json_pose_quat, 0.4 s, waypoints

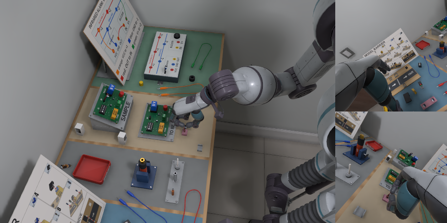R 489 -76 41, 0 -1 -100, 100 4 0, 0, tips 24 46 134, 27 70 135, 9 54 85. L 434 517 257, 0 0 -100, -100 0 0, 119, tips 21 13 152, 30 -130 154, 6 -130 154. Base. Camera 365 715 1091, 15 -62 -77, -97 -23 0
{"right": {"position": [0.489, -0.076, 0.041], "rotation": [0.002, 0.691, 0.723, -0.003], "gripper": 0.000, "thumb": [0.024, 0.046, 0.134], "index": [0.027, 0.070, 0.135], "middle": [0.009, 0.054, 0.085]}, "left": {"position": [0.434, 0.517, 0.257], "rotation": [0.000, 0.707, -0.707, 0.000], "gripper": 0.119, "thumb": [0.021, 0.013, 0.152], "index": [0.030, -0.130, 0.154], "middle": [0.006, -0.130, 0.154]}, "base": [0.000, 0.000, 0.000]}

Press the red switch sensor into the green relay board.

{"right": {"position": [0.542, -0.086, 0.068], "thumb": [0.025, 0.056, 0.129], "index": [0.028, 0.062, 0.131], "middle": [0.009, 0.055, 0.083]}, "left": {"position": [0.434, 0.517, 0.258]}}
